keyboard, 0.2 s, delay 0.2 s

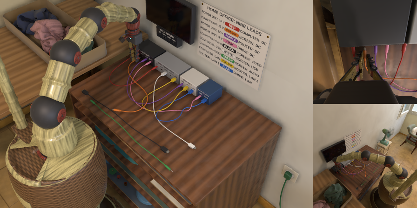R -147 1324 1677, 1 100 -1, 67 -1 -74, 9. Base. Camera 2063, -2 71 70, 100 2 0

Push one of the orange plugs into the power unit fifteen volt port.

> x4
